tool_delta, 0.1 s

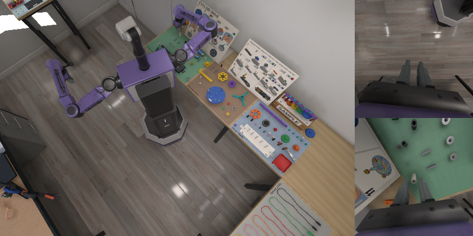R -26 1320 1227, 0 100 0, -89 0 -46, 28. L -851 1246 717, 0 100 0, 51 0 -86, 21. Base. Camera 1374, -3 95 31, 100 4 0

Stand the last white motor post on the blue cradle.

R500500517500500500500 L500500500
